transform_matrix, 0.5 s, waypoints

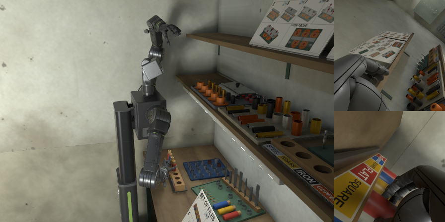R 201 26 881, 91 39 -13, -39 92 0, 25, tips 13 19 105, 20 57 106, 5 57 105, -9 36 47, -19 35 43. L 179 -83 1701, 30 -53 -80, -18 79 -59, 81, tips 13 10 103, 18 -89 104, 3 -90 105, -11 -90 102, -24 -88 86. Base. Camera -227 -1563 1816, 23 92 -32, 97 -25 -2
right matrix: -0.117 -0.390 0.913 0.201 -0.049 0.921 0.387 0.026 -0.992 0.000 -0.127 0.881; gripper: 0.025; thumb: 0.013 0.019 0.105; index: 0.020 0.057 0.106; middle: 0.005 0.057 0.105; ring: -0.009 0.036 0.047; little: -0.019 0.035 0.043
left matrix: -0.937 -0.184 0.296 0.179 -0.321 0.786 -0.528 -0.083 -0.136 -0.590 -0.796 1.701; gripper: 0.081; thumb: 0.013 0.010 0.103; index: 0.018 -0.089 0.104; middle: 0.003 -0.090 0.105; ring: -0.011 -0.090 0.102; little: -0.024 -0.088 0.086
base: 0.000 0.000 0.000

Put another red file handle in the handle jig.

right matrix: -0.155 -0.390 0.908 0.191 -0.057 0.921 0.386 0.020 -0.986 0.008 -0.165 0.890; gripper: 0.032; thumb: 0.013 0.015 0.105; index: 0.020 0.059 0.106; middle: 0.005 0.060 0.105; ring: -0.009 0.035 0.047; little: -0.018 0.036 0.043
left matrix: -0.937 -0.185 0.295 0.179 -0.321 0.787 -0.527 -0.083 -0.135 -0.589 -0.797 1.701
